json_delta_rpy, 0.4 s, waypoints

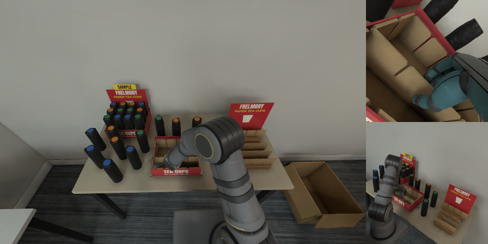R 441 202 828, 5 -2 -100, 100 0 5, 17, tips 13 24 105, 17 54 105, 4 54 106. Base. Camera 20 158 1541, 70 -2 -71, -2 -100 0

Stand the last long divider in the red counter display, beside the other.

{"arm": {"position": {"x": 0.4, "y": -0.2, "z": 13.5}, "grip": 0.22, "thumb": {"thumb_x": 0.1, "thumb_y": 0.2, "thumb_z": 0.0}, "index": {"index_x": 0.0, "index_y": 0.1, "index_z": 0.0}, "middle": {"middle_x": 0.0, "middle_y": 0.1, "middle_z": 0.0}}, "base": {"forward": 0.1, "left": -0.1, "turn_left": 0.0}}
